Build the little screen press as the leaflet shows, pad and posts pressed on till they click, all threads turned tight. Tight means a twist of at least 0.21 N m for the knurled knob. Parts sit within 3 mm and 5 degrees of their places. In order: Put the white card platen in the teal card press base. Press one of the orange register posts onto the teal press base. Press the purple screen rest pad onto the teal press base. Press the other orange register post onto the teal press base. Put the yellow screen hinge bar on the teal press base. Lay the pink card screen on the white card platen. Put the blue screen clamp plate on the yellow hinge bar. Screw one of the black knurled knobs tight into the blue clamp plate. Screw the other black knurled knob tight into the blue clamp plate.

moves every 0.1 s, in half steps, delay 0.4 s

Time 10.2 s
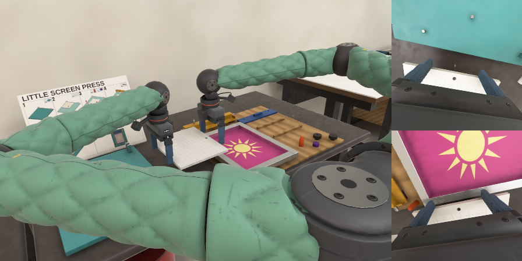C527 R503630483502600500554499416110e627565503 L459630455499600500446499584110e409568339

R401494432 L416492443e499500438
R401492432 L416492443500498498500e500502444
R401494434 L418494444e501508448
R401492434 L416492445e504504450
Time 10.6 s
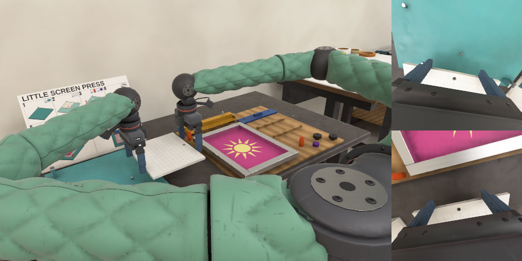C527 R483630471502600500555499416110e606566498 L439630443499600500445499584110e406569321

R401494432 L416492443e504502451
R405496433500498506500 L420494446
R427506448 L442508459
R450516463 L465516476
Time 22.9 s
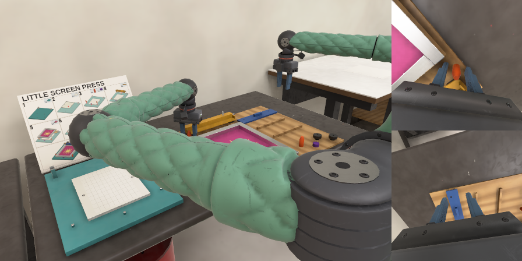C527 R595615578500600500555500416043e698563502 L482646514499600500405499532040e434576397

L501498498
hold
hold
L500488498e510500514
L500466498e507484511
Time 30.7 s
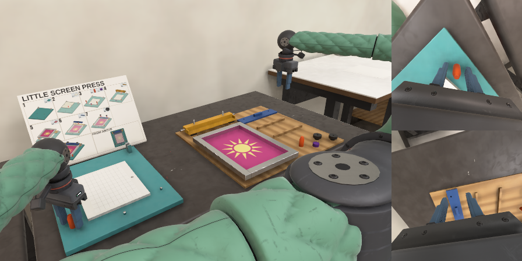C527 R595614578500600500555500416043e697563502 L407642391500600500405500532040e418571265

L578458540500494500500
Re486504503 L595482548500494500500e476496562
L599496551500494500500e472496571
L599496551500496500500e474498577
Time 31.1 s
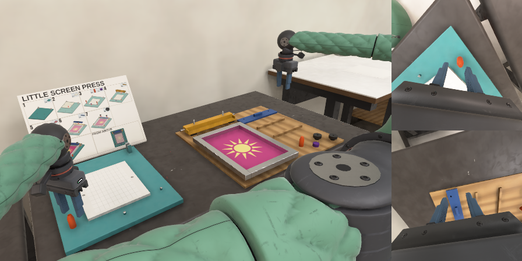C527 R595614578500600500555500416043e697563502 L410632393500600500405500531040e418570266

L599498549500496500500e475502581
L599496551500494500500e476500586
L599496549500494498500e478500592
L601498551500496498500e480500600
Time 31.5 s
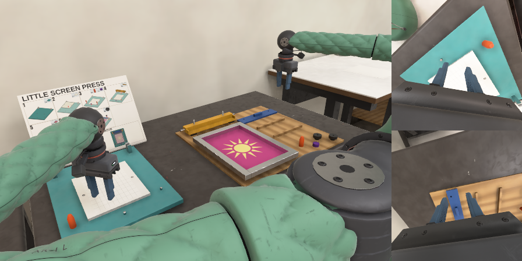C527 R595615578500600500555500416043e697563502 L430628403499600500404499526040e414569275

L599498551502496500500e485500603
L597498550502494500500e489500606
L597496550500494498500e492498615
L601496551500494498500e495498621
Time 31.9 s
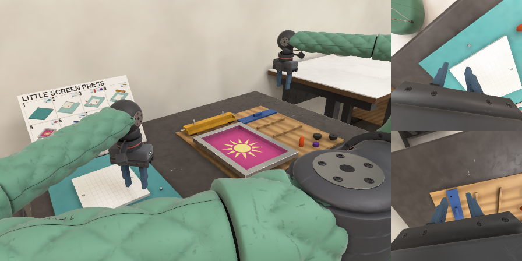C527 R595614578500600500555500416043e697562502 L452628413500600500403500523040e410569292

L599496551
L599498549502496500500
L599498549502494500500
L597498550500494500500e520504629
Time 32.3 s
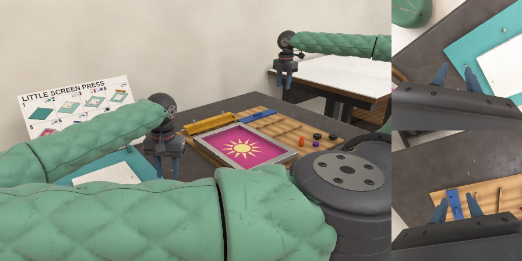C527 R595615578500600500555500416043e697563502 L473628424500600499402500519040e408568314

L595498550500494500500e525500626
L599498551e529504625
L599498549501496498500e538506620
L597496548501494498500e542506617
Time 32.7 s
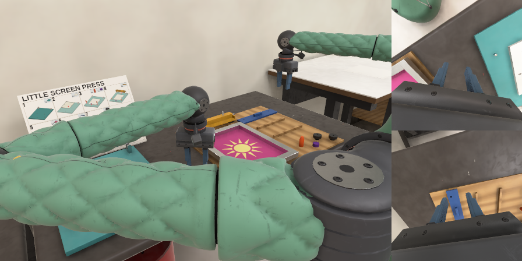C527 R595615578500600500555500416043e697563502 L495628435500600500401500515040e409568339

L595498548500494500500e550508615
L597496550502494500500e558504617
L599500549502496500500e561510612
L597496550502496500500e564510606
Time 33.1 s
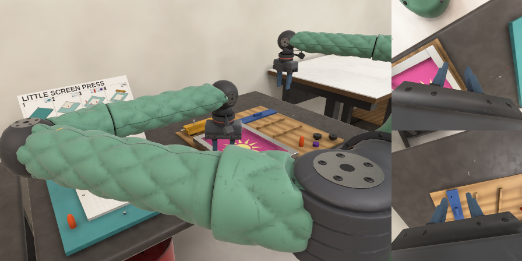C527 R595615578500600500555500416043e697563502 L516628446500600500401500511040e416568365

L595496548500494498500e566508599
L599498547500494498500e572510597
L599498549502494500500e577508594
L595498548502494500500e577508586
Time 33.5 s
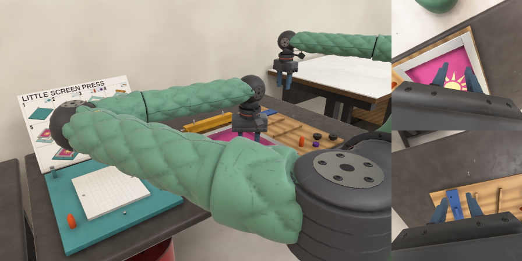C527 R595615578500600500555500416043e697563502 L538628457499600500400499507040e428568390

L595498548502496500500e580510581
L597496548502496500500e585510578
L599496549502494500500e589508575
L597496550502494500500e592508570
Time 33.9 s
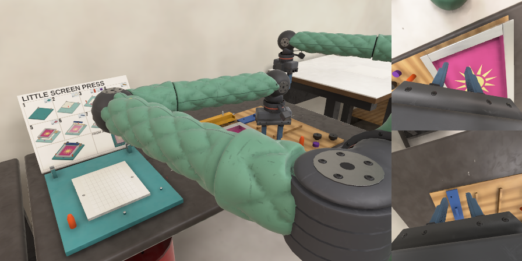C527 R595615578500600500555500416043e697562502 L559628468500600500400500503040e444568410

L597498550502496500500e592510563
L597498550501496498500e596512561
L592504547501494498500e591514551
L587514544502494500500
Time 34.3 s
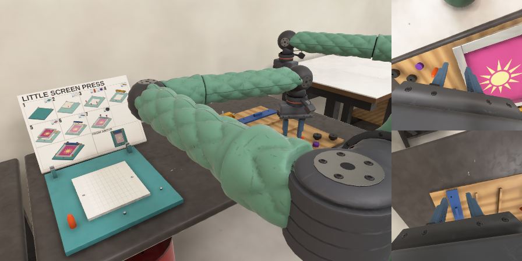C527 R595615578500600500555500416043e697562502 L580628478500600500400500499040e463568427

L557530529
L528538514
L507526502
hold
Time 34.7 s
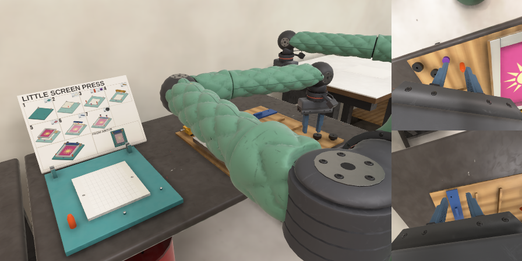C527 R595615578500600500555500416043e697562502 L601629489500600500400500495040e483569439

hold
hold
hold
hold
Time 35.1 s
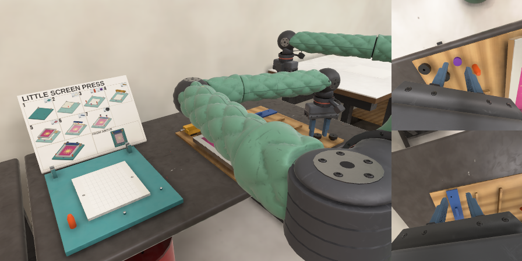C527 R595615578500600500555500416043e697562502 L607636492500600500400500494040e491573443

L497498497
L495498495
L497496495
hold
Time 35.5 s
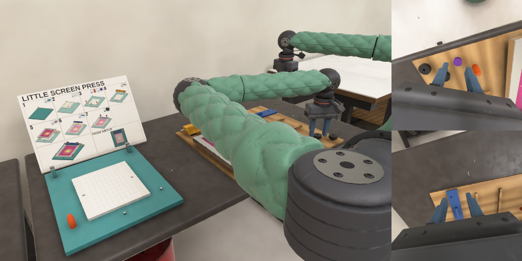C527 R595615578500600500555500416043e697562502 L608636492500600500400500494040e492573443

hold
hold
L500512498
L501528498
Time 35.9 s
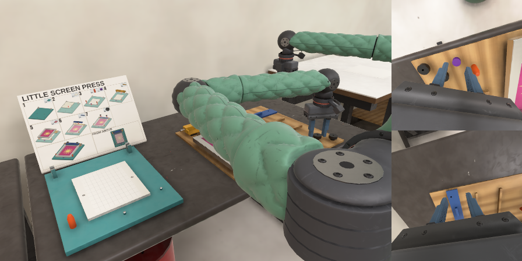C527 R595615578500600500555500416043e697562502 L607636492500600500400500494040e491573442

L501536496
L499532496
L498524499500498500500e504518501
L500518498e504514501
hold
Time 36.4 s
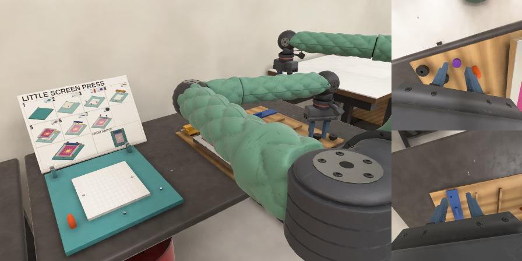C527 R595615578500600500555500416043e697562502 L607639491500600500400500494040e491575442

L500500498
hold
hold
L500498498500500500460
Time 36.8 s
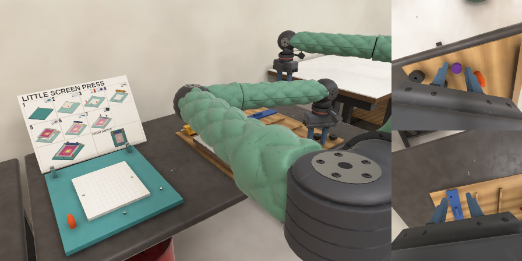C527 R595615578500600500555500416043e697563502 L607645491500600500400500493040e491578442

hold
L499496496
hold
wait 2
L500494498
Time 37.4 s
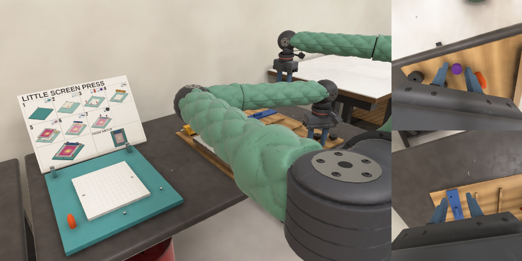C527 R595615578500600500555500416043e697562502 L607646492500600500400500493036e492578442

L500472498
L497446497
L487424489
L470416481e472464488
L444434467e449470476
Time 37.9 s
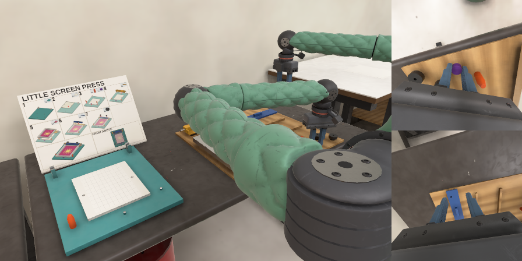C527 R595615578500600500555500416043e697562502 L607645491500600500400500493022e491578442

L422460454e429484462
L410484446e416502453
L408494447e417508449
L408498447e418508444
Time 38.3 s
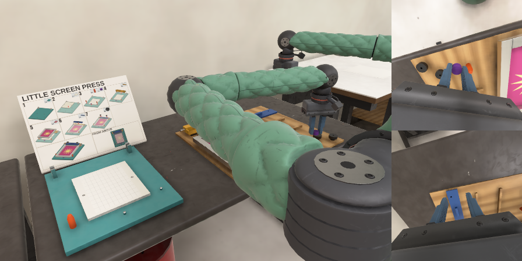C527 R595615578500600500555500416043e697562502 L602630489500600501400500493022e487571441

L408498445e418508438
L406498445e419504434
L408498447
L408496447
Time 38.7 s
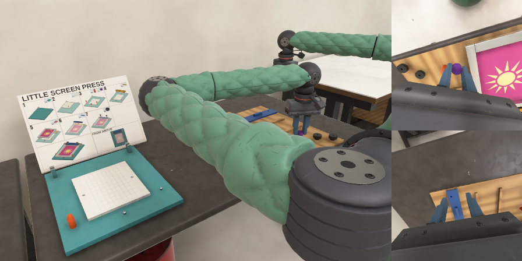C527 R595615578500600500555500416043e697562502 L583627479500600501400500493022e469567431

L408496445
L407498443e428506417
L405498443e432502412
L408498447e436504411
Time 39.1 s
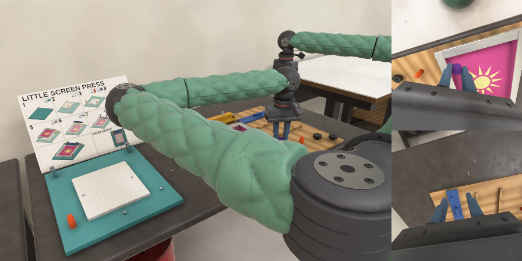C527 R595615578500600500555500416043e697563502 L563627468500600500400500493022e451567417

L406500447e441506405
L408496447e445504403
L408498445e445506394
L408496447e453502396
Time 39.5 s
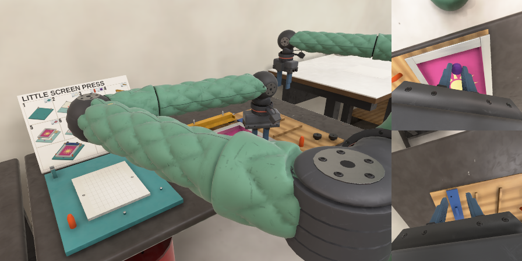C527 R595614578500600500555500416043e697562502 L542627457500600501400500493022e434567398

L408498445
L406496445
L408498447
L410498446
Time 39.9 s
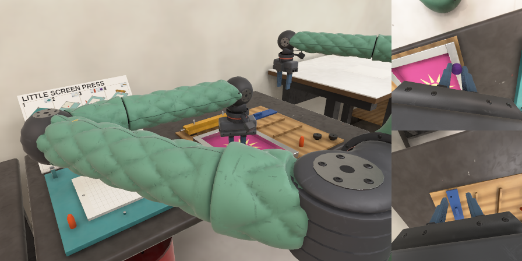C527 R595615578500600500555500416043e697563502 L522627446500600500400500493022e421567376

L408498445e480502387
L408498447e487496392
L406498447
L408498447
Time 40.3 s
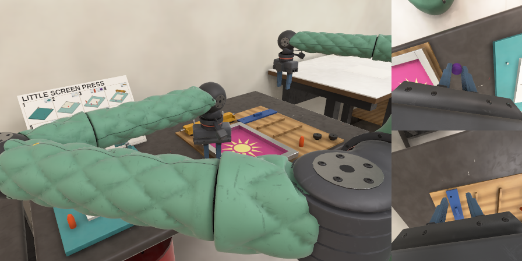C527 R595615578500600500555500416043e697563502 L502627435500600500400500493022e412568351

L408496447
L408498445
L408498445e512500406
L408498447e513498412
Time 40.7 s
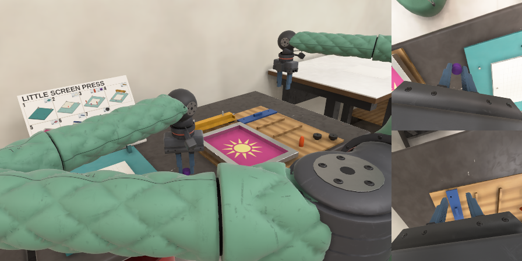C527 R595615578500600500555500416043e697563502 L482627424500600500400500493022e408568325

L409498449e514502418
L409502449e516506424
L416504451e516504434
L441518463
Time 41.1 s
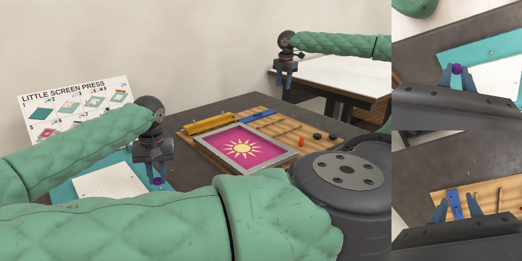C527 R595614578500600500555500416043e697563502 L461627413500600500400500493022e409569300

L468528479
L488522493
hold
hold
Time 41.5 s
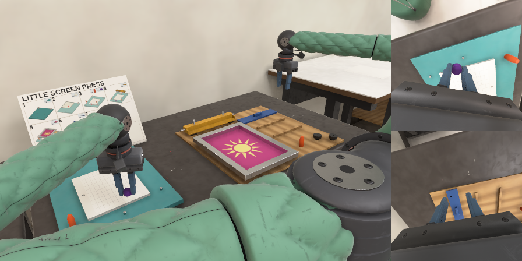C527 R595614578500600500555500416043e697563502 L442628403500600500400500493022e412569281

hold
hold
L501496498
L504496499
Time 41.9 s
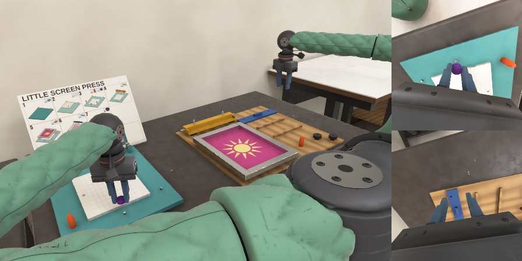C527 R595615578500600500555500416043e697563502 L439632401500600500400500493022e413570278

hold
hold
hold
hold
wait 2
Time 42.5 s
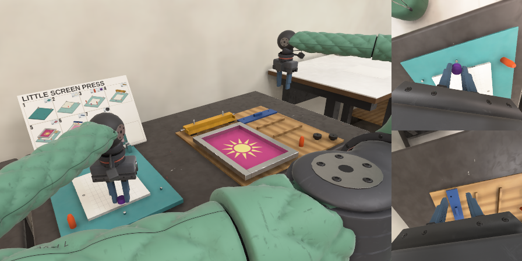C527 R595614578500600500555500416043e697563502 L440632401500600500400500493022e413570278

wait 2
L502518500
L502540500
L502542500
L502530500
L502522500
L502516500
L501512498
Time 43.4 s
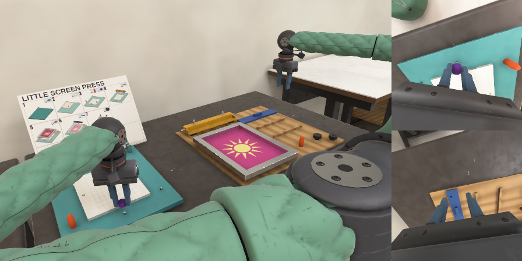C527 R595614578500600500555500416043e697563502 L440637401500600500400500493022e413571278

L501512498
L502514500
L502518500
L501518498
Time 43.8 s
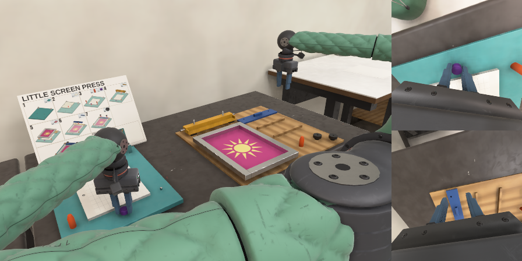C527 R595614578500600500555500416043e697563502 L440643402500600500400500493022e413572279

hold
L501510498
L501504498
L501496498
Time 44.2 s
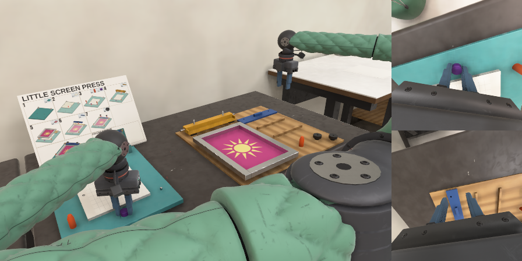C527 R595614578500600500555500416043e697563502 L440644402500600500400500493022e413572279

L501490498
hold
hold
L501490498500500500517
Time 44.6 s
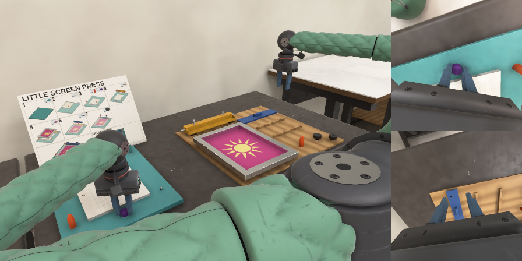C527 R595615578500600500555500416043e697563502 L440644402500600500400500493022e413572279

hold
hold
hold
L502482500
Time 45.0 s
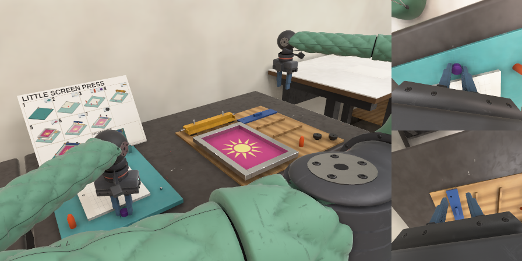C527 R595614578500600500555500416043e697563502 L440644402500600500400500493022e413572279

L502458500
L515438509
L538428521e486486543
L563442538e478486569
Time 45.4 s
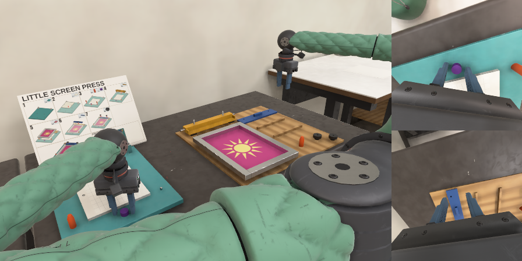C527 R595614578500600500555500416043e697563502 L440643401500600500400500493039e413572278

L583468551e476492595
L593492557e476500609
L597498556e479502614
L599498556e485502619
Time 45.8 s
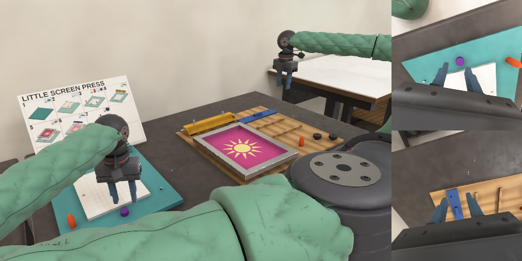C527 R595614578500600500555500416043e697563502 L443632404500600500400500493039e412570281

L597496558e490500624
L597496558e495500629
L597496556e501500628
L597496556e506504630
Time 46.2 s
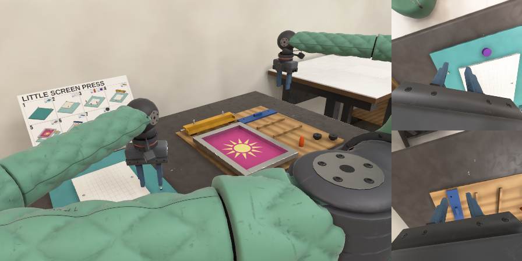C527 R595615578500600500555500416043e697563502 L462628415500600500400500493039e409569300

L593496557e516504630
L592498555e520504629
L594498555500502498500e526506628
L594496555e536506625
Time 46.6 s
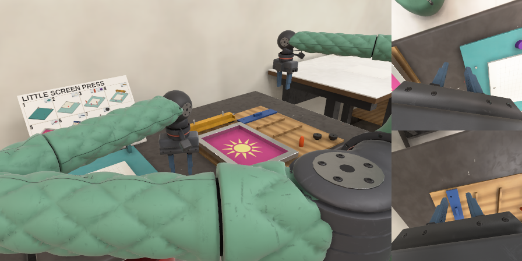C527 R595615578500600500555500416043e697563502 L483628427500600500400500493039e408568326

L592498555e539506622
L595496557e545506621
L595496557e550506617
L594498555e557508613
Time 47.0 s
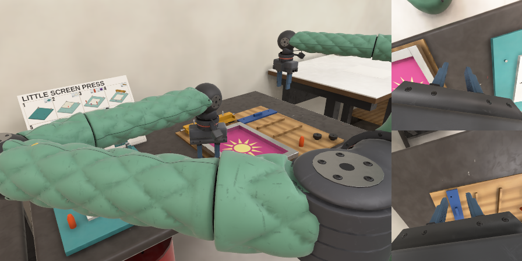C527 R595615578500600500555500416043e697562502 L504628440500600499400500494039e412568353

L592498555e560506609
L590496556e563508602
L595496557e568508598
L594498555e571510595
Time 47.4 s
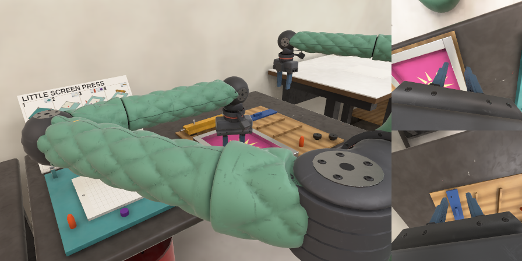C527 R595615578500600500555500416043e697562502 L525628452500600499400500494039e422568379

L595496557e577508592
L592496555e579508585
L592496555e582506580
L594496555e585508578
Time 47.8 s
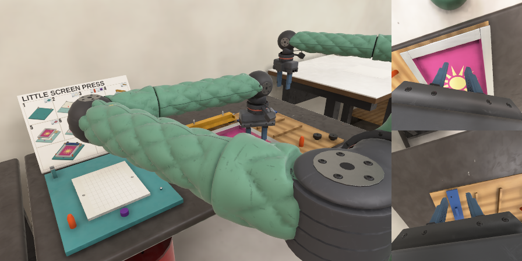C527 R595615578500600500555500416043e697562502 L545628464500600499400500494039e437568401

L594496555e588510573
L592498555e591510568
L590502554e590510562
L575512545
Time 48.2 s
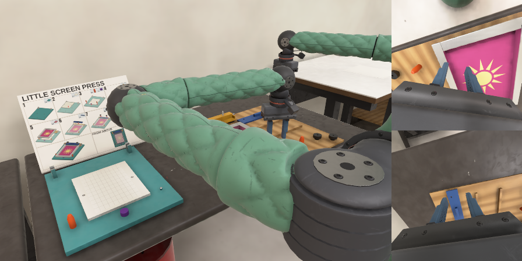C527 R595615578500600500555500416043e697562502 L566628476500600499400500494039e454568419

L546526528
L521528511
hold
hold
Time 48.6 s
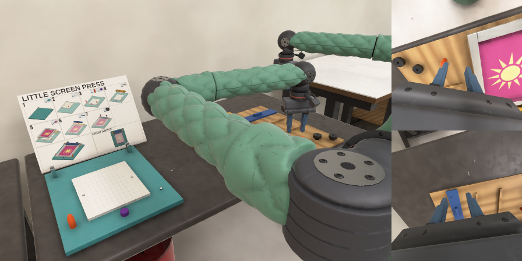C527 R595615578500600500555500416043e697562502 L587628488500600499400500494039e473568434

L500496498
hold
L500508498
L498526499502498501500
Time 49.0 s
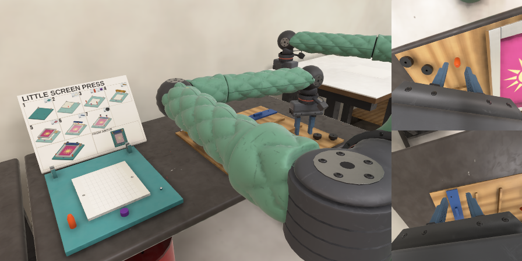C527 R595615578500600500555500416043e697562502 L593633492500600499400500494039e480571437

L498540499
L498542499
L500538498
L500530498
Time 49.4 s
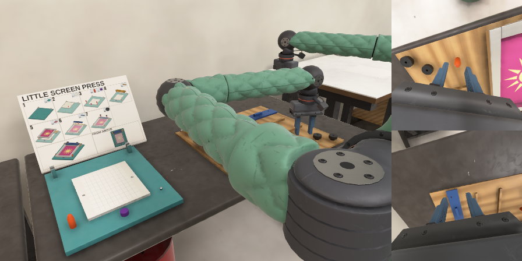C527 R595615578500600500555500416043e697562502 L594634492500600500400500494039e480572437

L500518498
hold
hold
hold
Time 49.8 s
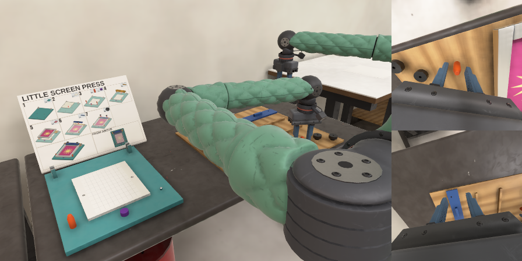C527 R595615578500600500555500416043e697562502 L593643493500600500400500493039e480577437

hold
hold
L499496496
hold
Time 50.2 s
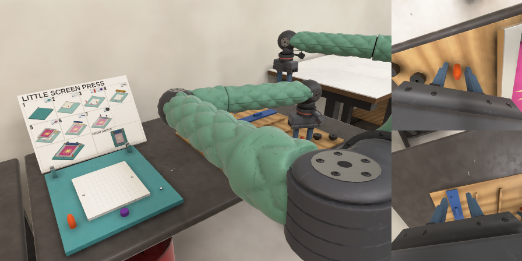C527 R595615578500600500555500416043e697562502 L593646493500600500400500493039e480578437

hold
hold
L500498498500500500460
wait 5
L499482496e505496503
L499458496e503478503
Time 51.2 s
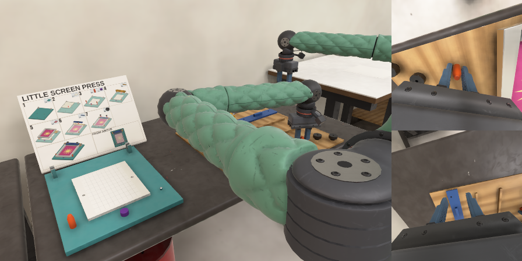C527 R595615578500600500555500416043e697562502 L593646493500600500400500493017e480578437

L490434494
L476416485
L454424472
L428450460
